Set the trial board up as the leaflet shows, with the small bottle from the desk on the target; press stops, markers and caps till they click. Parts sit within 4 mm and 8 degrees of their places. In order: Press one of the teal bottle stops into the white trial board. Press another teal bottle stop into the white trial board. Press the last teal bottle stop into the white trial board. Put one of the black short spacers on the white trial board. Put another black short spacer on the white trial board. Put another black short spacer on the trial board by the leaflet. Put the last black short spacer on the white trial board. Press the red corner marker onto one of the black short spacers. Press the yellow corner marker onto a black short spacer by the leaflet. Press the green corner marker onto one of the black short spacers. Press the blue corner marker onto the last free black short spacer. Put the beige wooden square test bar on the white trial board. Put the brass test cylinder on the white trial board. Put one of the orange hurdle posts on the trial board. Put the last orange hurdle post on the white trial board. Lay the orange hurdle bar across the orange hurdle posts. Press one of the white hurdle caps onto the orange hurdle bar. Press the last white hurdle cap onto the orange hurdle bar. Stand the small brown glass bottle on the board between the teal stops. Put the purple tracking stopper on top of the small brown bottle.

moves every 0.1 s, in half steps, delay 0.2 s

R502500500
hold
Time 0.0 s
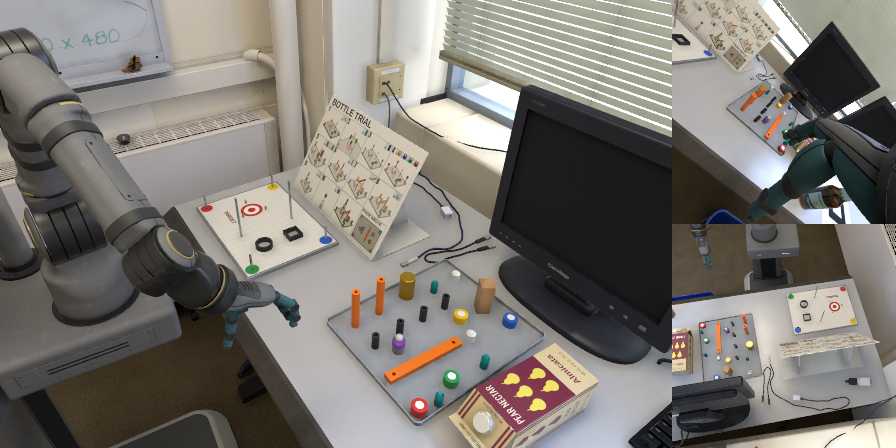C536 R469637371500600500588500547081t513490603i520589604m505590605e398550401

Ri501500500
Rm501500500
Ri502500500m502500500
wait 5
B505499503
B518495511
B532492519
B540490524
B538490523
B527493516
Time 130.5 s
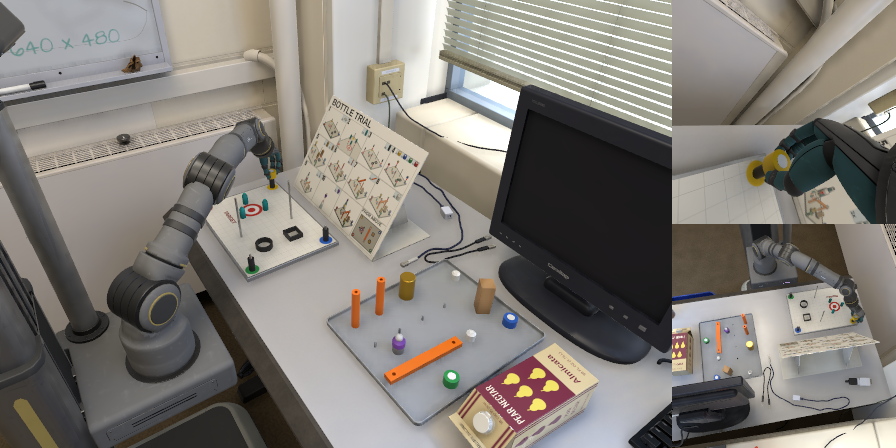C536 R450685565500600502537498593020t513522604i519556605m504554605e434627462

R500516498
R500504498
R500494498
R500488498
R500486498
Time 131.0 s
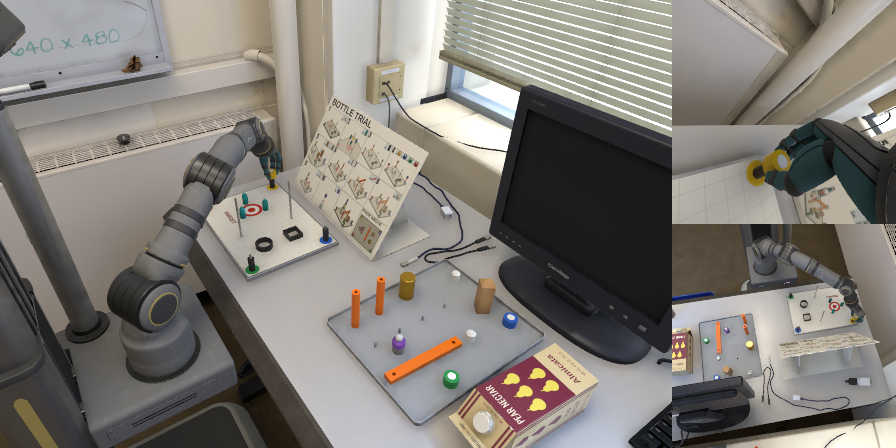C536 R450685565500600501537499593020t513522604i519556605m504554604e434627462

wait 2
R500490498t503527490i499484495m501488495
R500494498t501510498i500494499m500496499
Rt500499500i500501500m500501500
Ri499501500
Rt500499499i499502499m500502499
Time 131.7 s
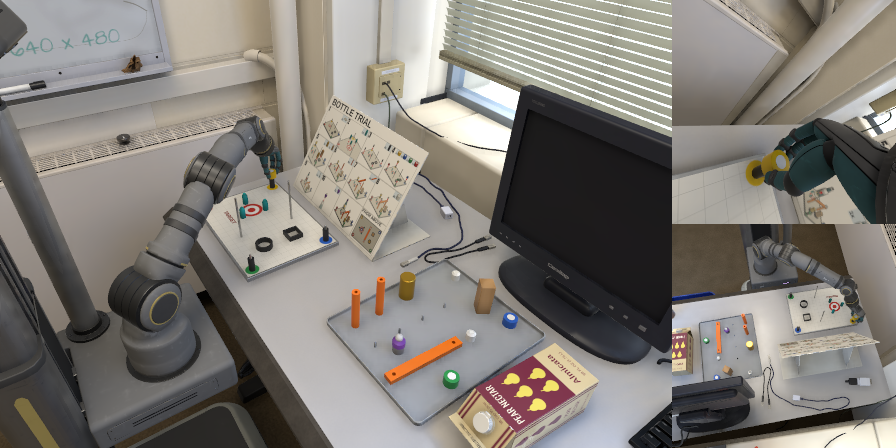C536 R450684565500600500537500593021t513521604i520556606m504554605e434627462

Rt500499499i499502499m500502499
Rt500496500i500506500m500505500
Rt500494500i500508500m500508500
Rt500496500i501505500m501506500
R500502498t500498500
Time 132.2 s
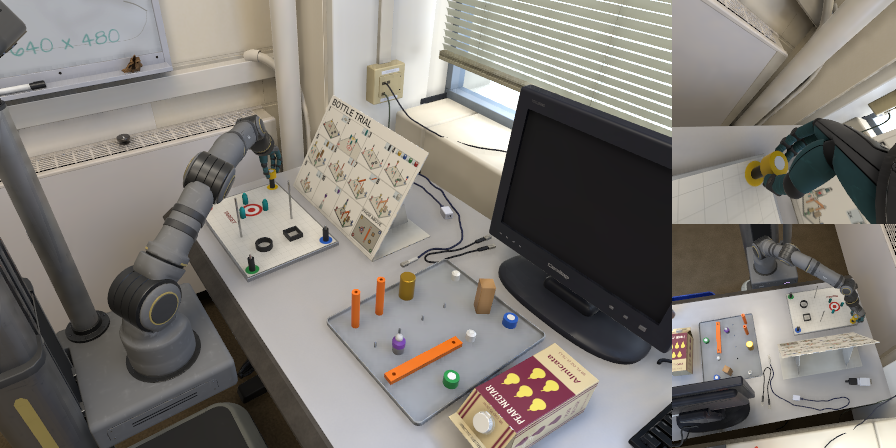C536 R450684565500600500537500593029t513518604i519560605m504558605e434627462

Rm501501500
Rt500501500
hold
hold
R503476495
R509452490t500498500i500502500m501503500
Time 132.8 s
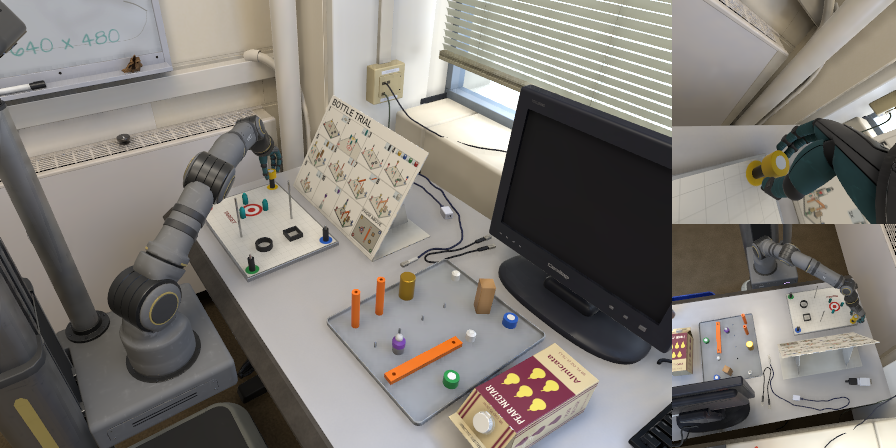C536 R450684565500600500537500593037t513514604i520564605m505564605e434627462

R528434470500506500500
R547430449500510500500e517460455
R562432430500512500500m500501500
R570438422500514500500
R571446416500514500500
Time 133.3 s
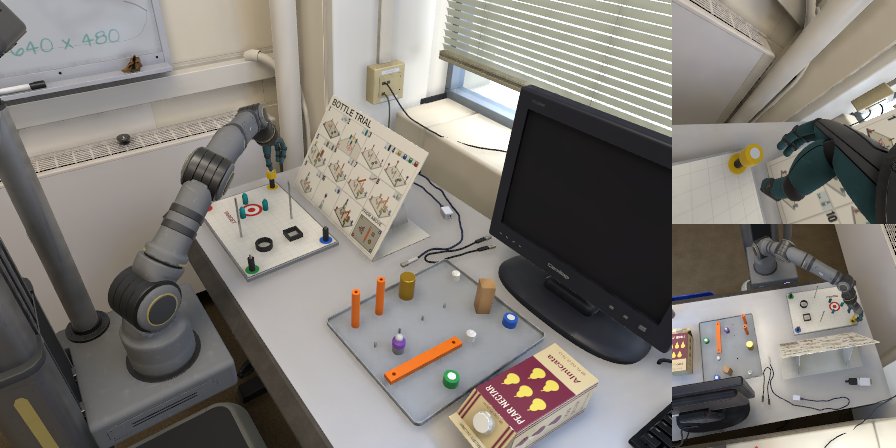C536 R456672559500600500541500591041t513513604i520566605m506566605e435622457

R574452413498516501500
R573458406498516501500
R572466404500516502500
R571476400500516500500
R569484399498516500500
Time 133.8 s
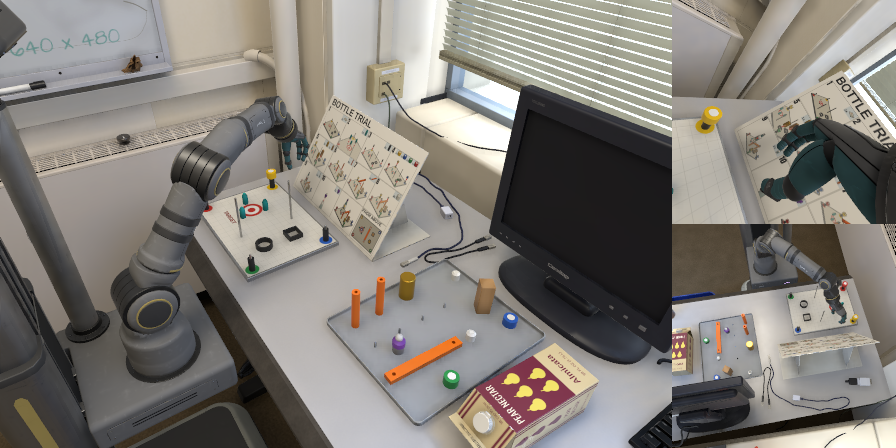C536 R472661538500600500552500586041t513513604i520566605m506567605e437611441

R566496396498516500500
R564504396500516500500
R564512394500516500500
R562514393498516501500
R561514391498518501500
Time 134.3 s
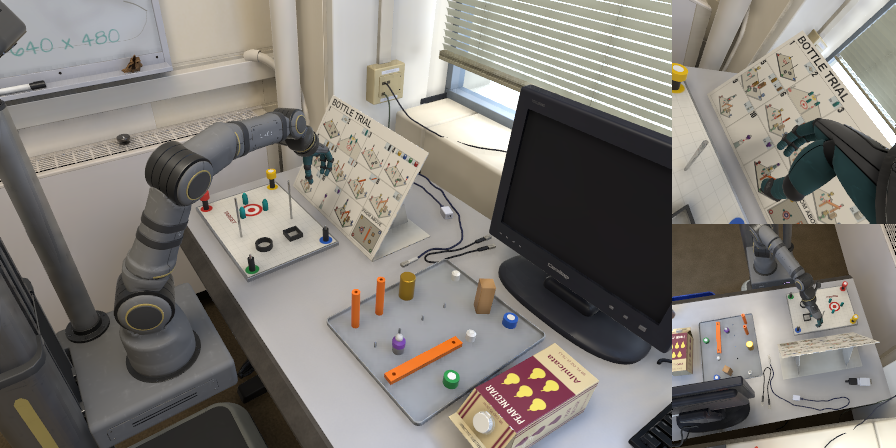C536 R488659514500600501562499578041t513513604i520566605m506567605e433603427

R561510391500518500500
R559508391500518500500
R559506391498516500500
R557506390498516500500
R555506390500516500500
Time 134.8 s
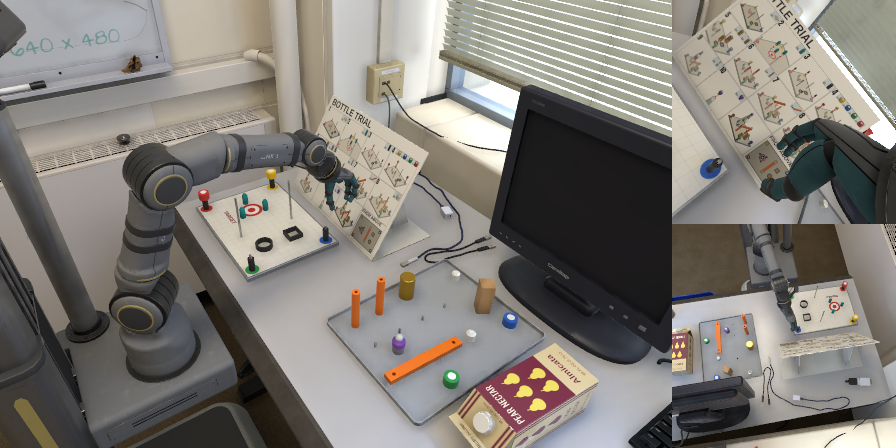C536 R502662489500600501573499569041t513513604i520566605m506567605e427600419

R555506390500516500500e500500475
R555504388500516500500
R555506388498518501500
R555506390498518501500
R554508392500516500500
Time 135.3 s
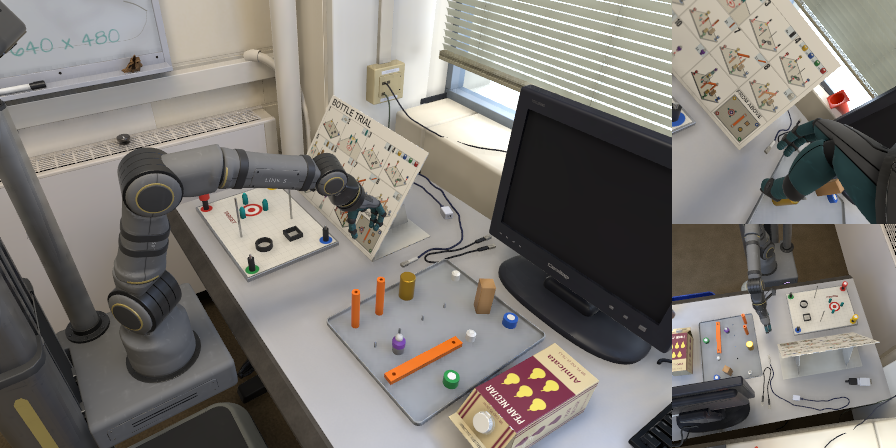C536 R515663463500600501581499559041t513513604i520566605m506567605e425599414

R555510390500516500500
R555516390500516500500
R556524392498516500500
R556534394500516500500
R555540398500516500500
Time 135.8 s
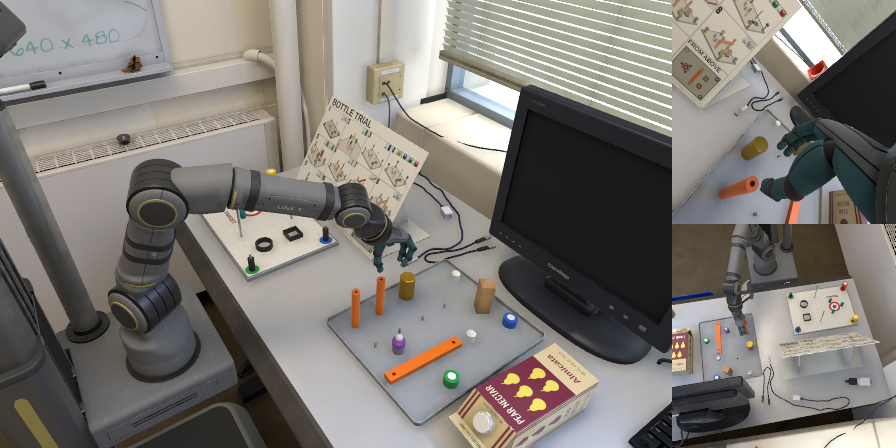C536 R527666437500600500588500547041t513513604i520566605m506567605e430601408

R553544399500516500500
R553546399499516498500
R554548400499516498500
R556548402498516500500
R555546406500516500500
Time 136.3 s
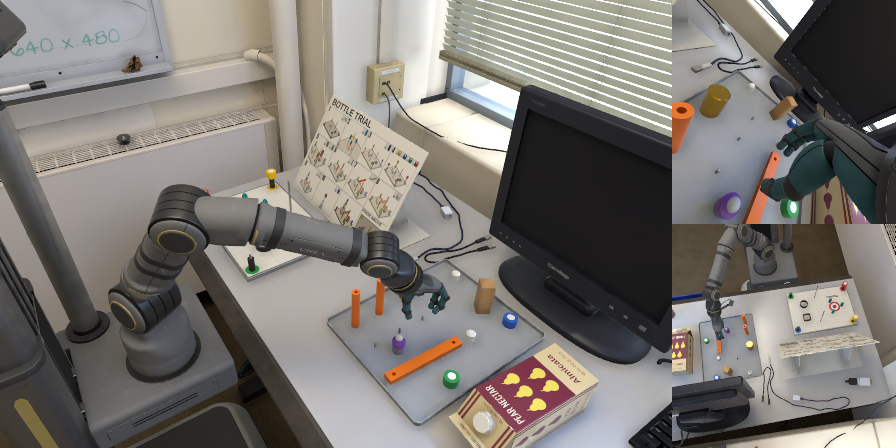C536 R540676412500600500594500535041t513513604i520566605m506567605e440607399

R549546413500514500500
R536544435499510498500
R522540460499506498500
R510526482
hold
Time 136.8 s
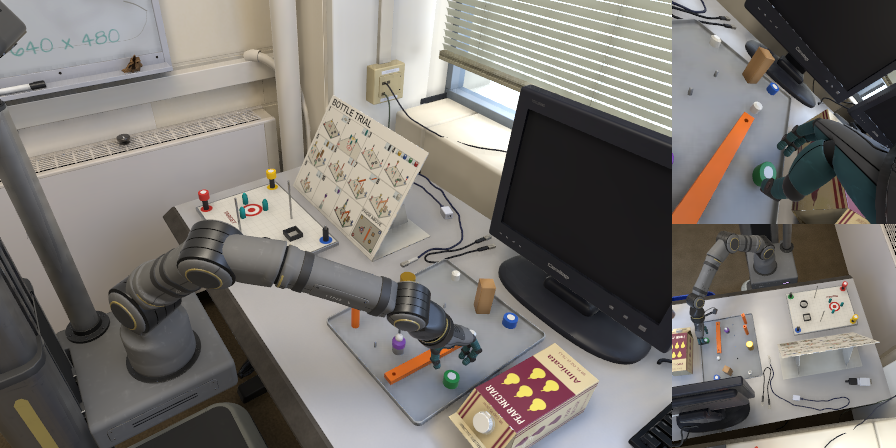C536 R551687393500600500597500525041t513513604i520566605m506567605e451618392

hold
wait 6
R501498502
hold
hold
R500500502
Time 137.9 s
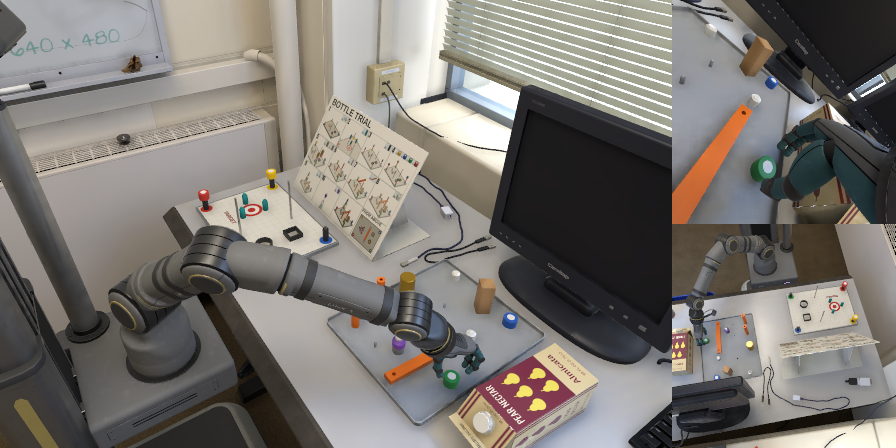C536 R552689391500600500597500525041t513513604i520566605m506567605e452620391

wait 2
R500510502
R500522502
R500530502
R500530502t500503500i500497500m500498500
R500522502t500505500i500492500m500492500
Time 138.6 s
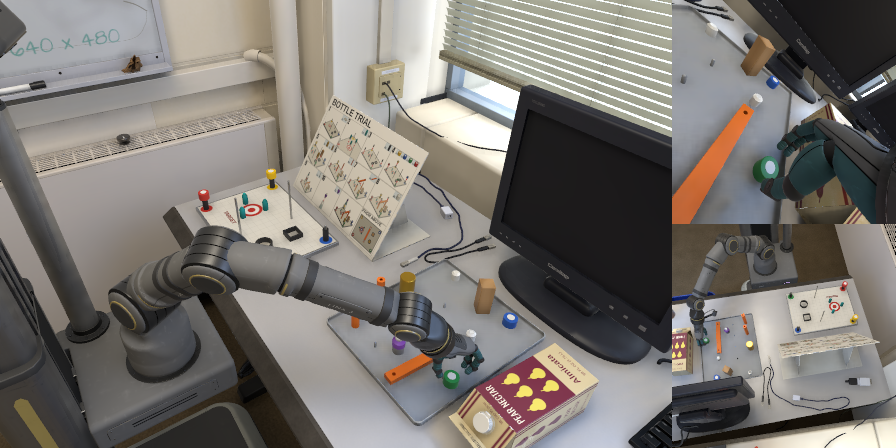C536 R552691392500600500597500525041t513513604i520566605m506567605e453620391

R500514500i500490500m500490500
Rt500504500i500495500m500495500
Rt500504500i500496500m500496500
hold
Rt500504500
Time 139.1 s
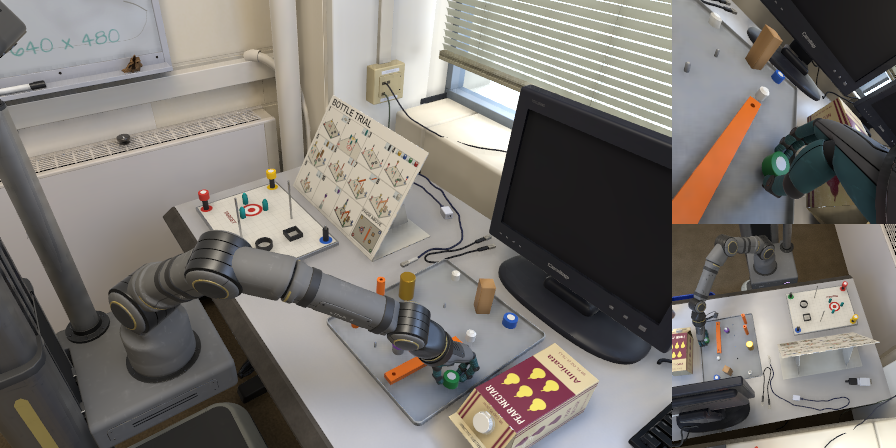C536 R552695392500600500597500525029t513517604i520558605m506558605e454622390

Rt500506499i500497499m500497499
R500496502t502521494i499490497m499490496
R496476501t504533487i498484495m499484493
R485456503500498500500t503531487i498485495
R452444505500484500500t503529489i497484495m500484494e454462487
R420446510500470500500t502524491i497486496m500487495e430452475
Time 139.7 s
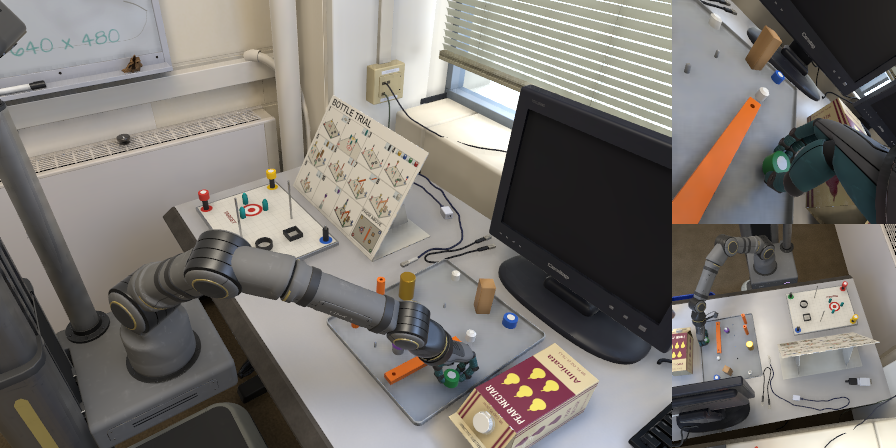C536 R551694392500600500597500525021t513522604i520555605m505556605e453621390

R395450516500460502500t501519493i498489497m500489496
R388456523500456502500t501514496i499493498m499492498
R388458529501456502500t500510497i499495498m499494498
R393458536501456502500t500507499i499496499m500496499
R401456546501454502500t500505499i499497499m500497499
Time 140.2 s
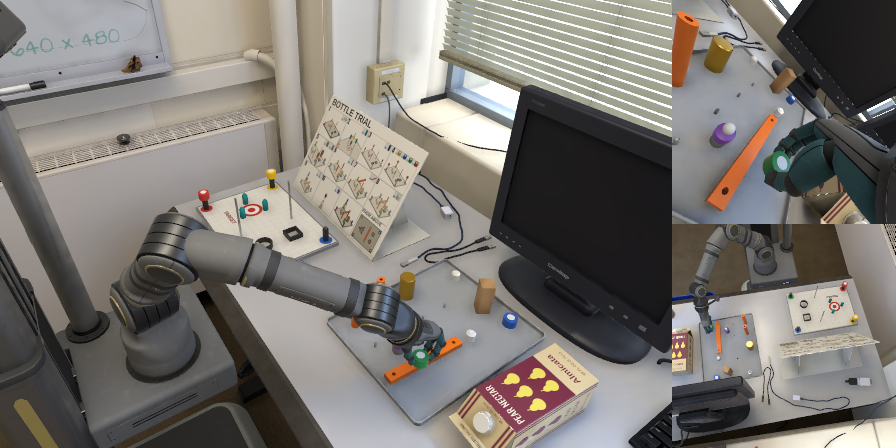C536 R534682395501600499589500546022t513521604i520555605m506556605e437610387

R407456554500454502500t500504499
R412460559501454502500t500506499i500498500
R415466566501456502500t501509498i500496499m500496498
R417472571501456502500t501514497i499494499m500494498
R420478576500456502500t501516496i499493498m500493497
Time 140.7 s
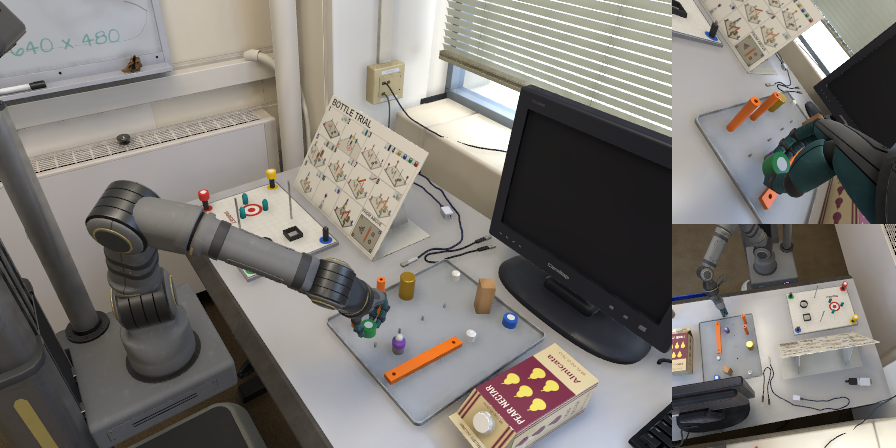C536 R510672406501600499567500574024t513520604i520555605m505556605e421601395

R424488579501454502500i499493498m500492497
R427496581501454502500t501514497m500492498e485508624
R429504582502454500500t501513497m500493498e479512598
R429512584502456500500t501512497i499494498e471514578
R429516584502456500500t500510498i499495499m500495498e464514557
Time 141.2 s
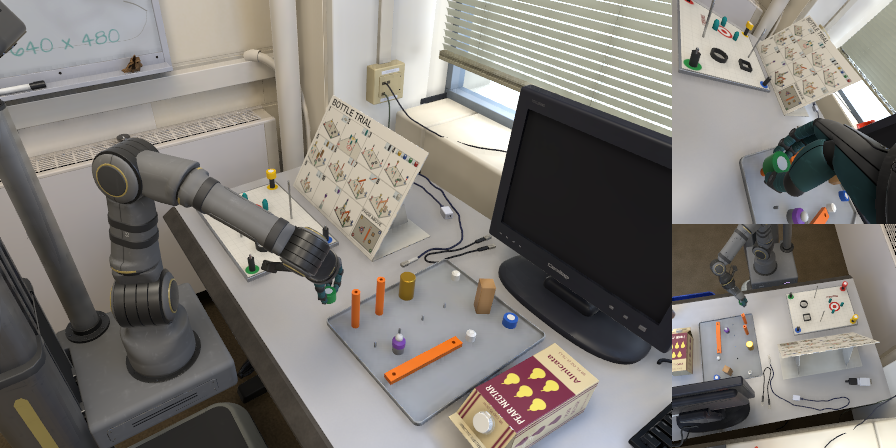C536 R492668423500600499537500593022t513521604i520555605m505556605e415598423

R429516584501456502500t500508498i499497499m500496498e460516546
R429514582500454502500t500507499m500496499e458516539
R429514582500454502500t500506499i499497499m500497499e455516533
R427512581501456502500m500496499e453514526
R426512579502456500500t501508499e452514520
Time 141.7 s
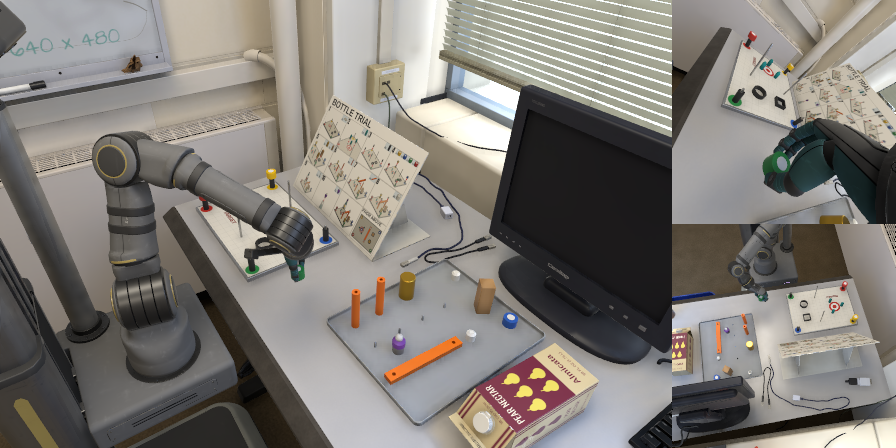C536 R475671443501600499503501600023t513520604i520555605m505556605e406602439

R424512577502456500500e451514515
R425512575502456500500e453514509
R426512571501458502500t500507499e456514504
R430512564500460502500t500505499i500497500m500497499e461510499
R445520549500468502500t500504499i500498500e476506496
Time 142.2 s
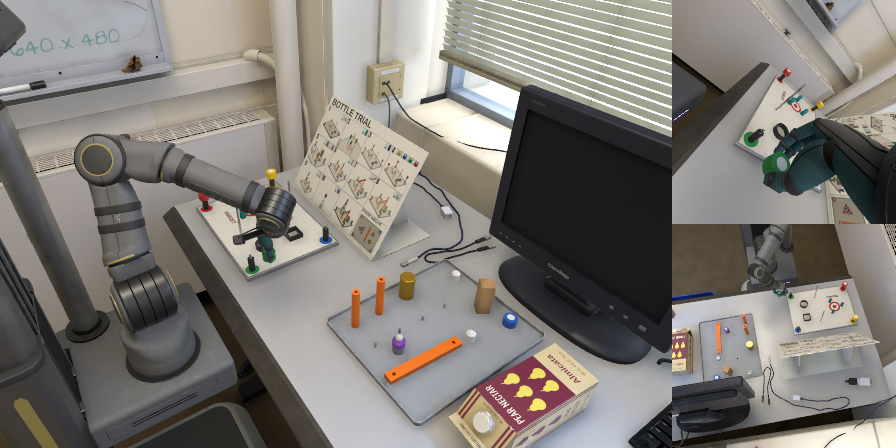C536 R458674461501600500467501595023t513520605i520555605m505556605e395606444

R466524531502480500500m500498500
R484520515502490500500t500503499i499499500
Rm500499500
Rt500502499
Rt500503499m500498499
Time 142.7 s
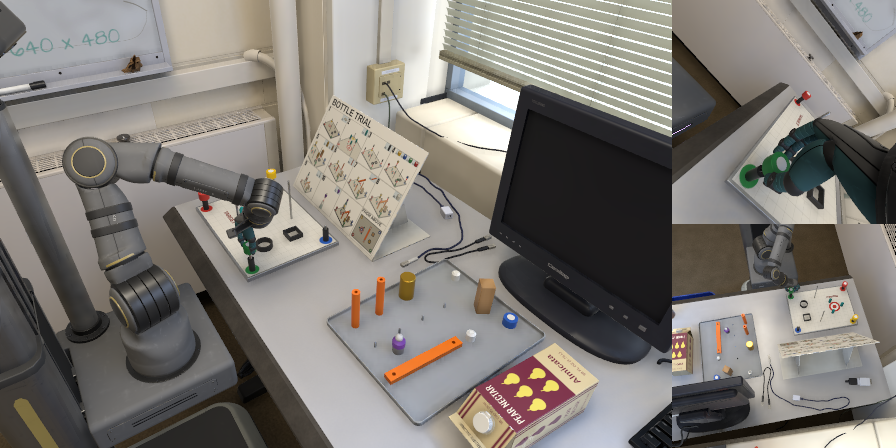C536 R446679472500600500447500585024t513520605i520555606m505556606e389607444

Rt500506499i500497499m500497499
Rt500510498i500495498m500495498
Rt501514497i499494498m500493498
Rt501514497i499494498m500493497
hold
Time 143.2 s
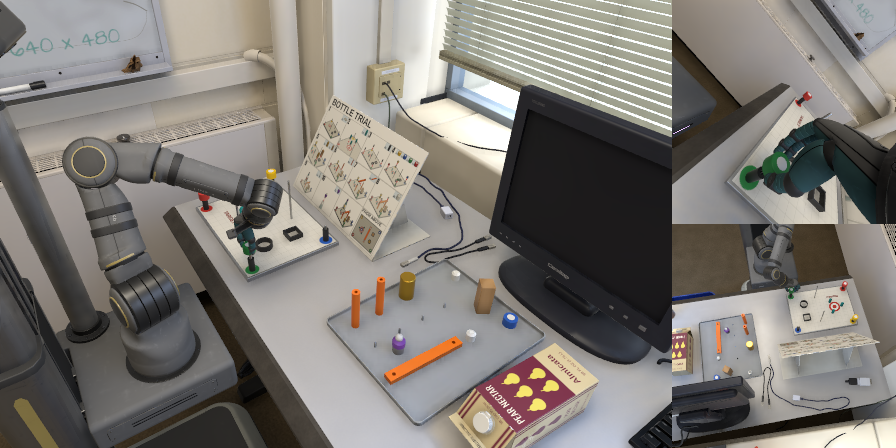C536 R446679472500600500447500585023t513520604i520555605m505556605e389607443

hold
Rt501512497m500494498
hold
R502500499t501511497i499496499m500495498
Rt501510498
